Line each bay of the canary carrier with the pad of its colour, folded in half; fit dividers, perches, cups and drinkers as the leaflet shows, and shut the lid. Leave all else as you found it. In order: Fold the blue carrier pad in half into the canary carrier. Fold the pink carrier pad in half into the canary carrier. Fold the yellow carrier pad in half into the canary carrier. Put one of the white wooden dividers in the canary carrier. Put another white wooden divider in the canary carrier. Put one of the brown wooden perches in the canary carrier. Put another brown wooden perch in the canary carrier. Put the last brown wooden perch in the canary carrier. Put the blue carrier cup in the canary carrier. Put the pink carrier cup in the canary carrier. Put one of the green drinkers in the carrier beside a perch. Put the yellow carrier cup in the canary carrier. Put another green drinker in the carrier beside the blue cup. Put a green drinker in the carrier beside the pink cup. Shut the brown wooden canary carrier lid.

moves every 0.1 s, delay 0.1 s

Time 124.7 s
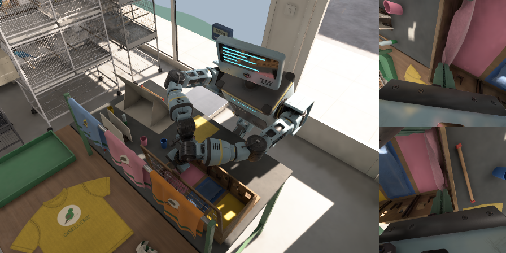C546 R500785470500600500427500569002e482721545 L477785448455588518565545439002e578744449

hold
hold
hold
hold
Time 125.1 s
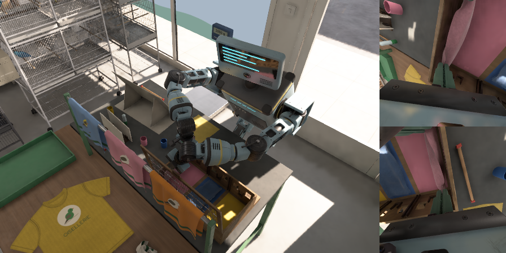C546 R500785470500600500427500569002e482721545 L477785448455588518565545439002e578744449

hold
hold
hold
hold
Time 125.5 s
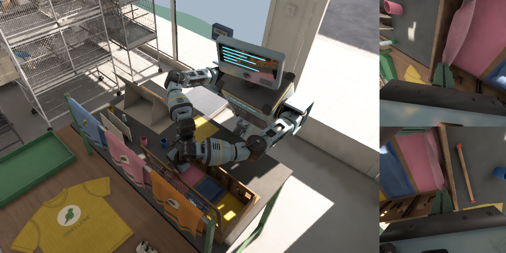C546 R500785470500600500427500569002e482721545 L477785448455588518565545439002e578744449

R500502500 L500502499
R501504500 L501504499499500501500
R502507499 L501507499
R502508498 L502508499
R503508497499500499500 L503509498
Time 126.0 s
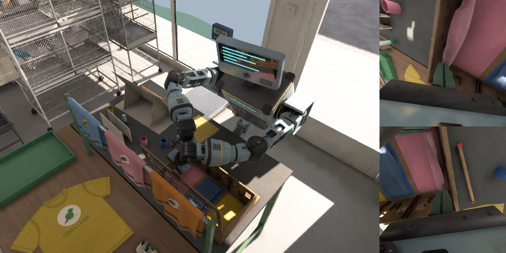C546 R501787470500600500427500569002e482722545 L477787447454587517564545438002e579745448

R504508496 L505509496499500500500
R506507495 L506508494499499500500
R507506493e505501493 L507506493499499500500
R508506493e506500492 L508506493
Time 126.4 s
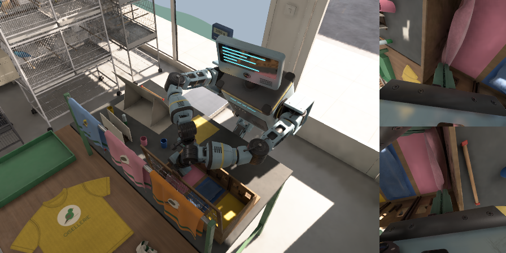C546 R502790469501600499427501568002e483724543 L479790446454588516565545438002e581747445

R508506493500500499500 L508506493499500500500
R507507493499500499500 L507507493
R507507493 L506506493
R507507494 L507507493499500501500
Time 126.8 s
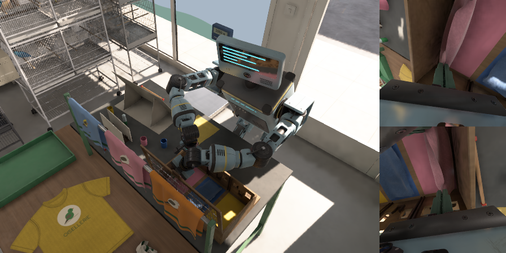C546 R506793465502600499427502568002e485725540 L483793443454588515565544438002e584748442

R507507494 L507507494
R507507494 L507507493499499500500
R506507494499500499500 L506507494
R506508494 L506508494499500500500
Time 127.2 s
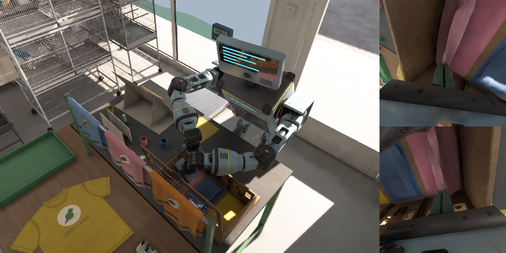C546 R509796463502600499427502568002e487727537 L486796440454588513565544438002e588750439

R507508494 L506508494
R506508494 L506508494
R505508495 L506508494499499500500
R505509495 L505509495
